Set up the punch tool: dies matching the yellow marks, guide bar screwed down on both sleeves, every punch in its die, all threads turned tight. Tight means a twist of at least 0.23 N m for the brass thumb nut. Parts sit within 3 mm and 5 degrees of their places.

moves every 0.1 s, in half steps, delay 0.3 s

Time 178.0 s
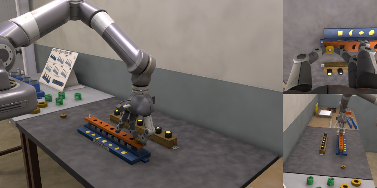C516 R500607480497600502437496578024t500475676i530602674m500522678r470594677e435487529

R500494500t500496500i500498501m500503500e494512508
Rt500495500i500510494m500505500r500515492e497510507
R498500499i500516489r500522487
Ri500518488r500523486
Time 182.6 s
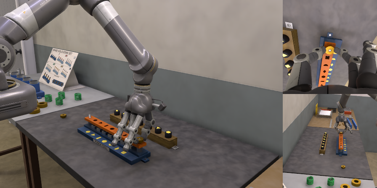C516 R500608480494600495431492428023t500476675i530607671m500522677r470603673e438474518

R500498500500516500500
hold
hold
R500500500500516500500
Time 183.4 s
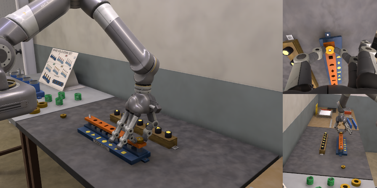C516 R500608480493600497413492451022t500476675i530603674m500522677r470602674e438477520

R501500498500546500500
R500500500500540500500
R501500498500532500500
R501500498500520500500
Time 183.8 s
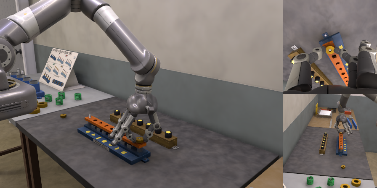C516 R500608480492600499402492482023t500476675i530603674m500522677r470602674e438480523

hold
hold
R500498500t500519493i500504498m500469486r500505497
Rt500506498i500502499m500489497r500502499
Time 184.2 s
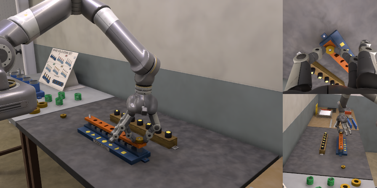C516 R500608480492600500400492498024t500476675i530603674m500523678r470602674e438481524

R500496500t500499500i500499500m500501500r500501500
Rt500498500i500498501m500502500
R500496500t500497500m500503500
R500496500t500496500i500497502m500503500r500499501
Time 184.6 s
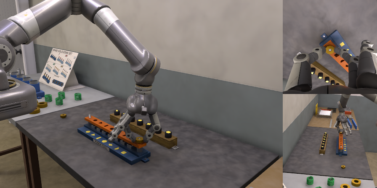C516 R500607480492600500400492499026t500475675i530604673m500524678r470603673e438481524

R498496499t500494500i500511493m500504499r500511493
Rt500496501i500513491m500503500r500516489
R500500500i500518486r500513491
Ri500511491r500506495
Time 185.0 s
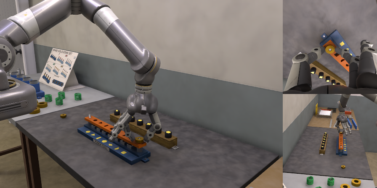C516 R500607480492600501400492500033t500471675i530603673m500528678r470604673e438481524

Rr500505495
R500494500i500506495r500507494
R497484501i500505496r500509493
R485466513
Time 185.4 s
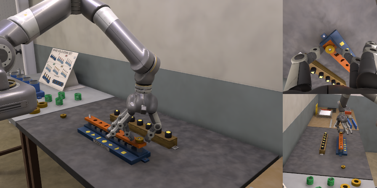C516 R500607480492600501400492500038t500469676i530615665m500530678r470616664e438481524

R472452529500496500500t500496500i500505496m500504500
R452460549500474500500i500505496
R437478564500450500500i500505496
R432494570498436499500i500505495r500502498
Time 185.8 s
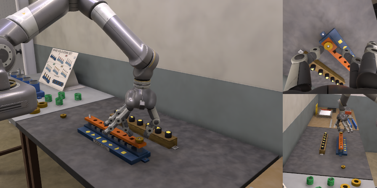C516 R496598484493600500400493497041t500467676i530619662m500531678r470623658e431476524

R431504572498434499500
R429508571500432500500i500504496
R430506569502432501500
R430506569502432501500i500505496
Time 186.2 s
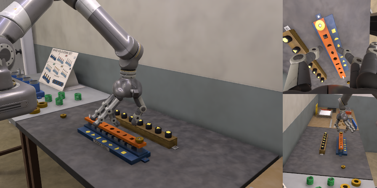C516 R483597498494600497410494456046t500465676i530621661m500533678r470623659e414466526

R429508571501432498500i500505496
R429508571501434498500
R429508571502434501500i500501499
R432508570502432501500i500501499
